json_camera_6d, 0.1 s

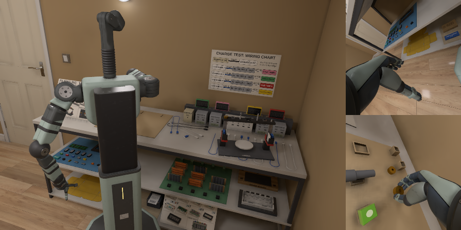R -313 -37 2030, -4 91 41, -20 -41 89, 20, tips 12 23 104, 20 55 106, 4 56 105, -9 35 48. L -667 494 1539, -2 91 42, 34 40 -85, 81, tips 13 10 103, 18 -89 104, 3 -90 105, -11 -90 102. Base. Camera 1620, 3 -92 -40
{"right": {"position": [-0.313, -0.037, 2.030], "rotation": [-0.979, 0.042, -0.199, -0.199, -0.411, 0.890], "gripper": 0.020, "thumb": [0.012, 0.023, 0.104], "index": [0.020, 0.055, 0.106], "middle": [0.004, 0.056, 0.105], "ring": [-0.009, 0.035, 0.048]}, "left": {"position": [-0.667, 0.494, 1.539], "rotation": [0.939, -0.125, 0.320, 0.343, 0.397, -0.851], "gripper": 0.081, "thumb": [0.013, 0.010, 0.103], "index": [0.018, -0.089, 0.104], "middle": [0.003, -0.090, 0.105], "ring": [-0.011, -0.090, 0.102]}, "base": [0.000, 0.000, 0.000]}

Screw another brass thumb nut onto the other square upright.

{"right": {"position": [-0.299, -0.051, 1.979], "rotation": [-0.979, 0.043, -0.198, -0.198, -0.410, 0.890], "gripper": 0.005, "thumb": [0.014, 0.043, 0.097], "index": [0.018, 0.044, 0.102], "middle": [0.005, 0.047, 0.101], "ring": [-0.009, 0.036, 0.047]}, "left": {"position": [-0.667, 0.494, 1.539], "rotation": [0.939, -0.124, 0.320, 0.343, 0.397, -0.851], "gripper": 0.081, "thumb": [0.013, 0.010, 0.103], "index": [0.018, -0.089, 0.104], "middle": [0.003, -0.089, 0.105], "ring": [-0.011, -0.090, 0.102]}, "base": [0.000, 0.000, 0.000]}
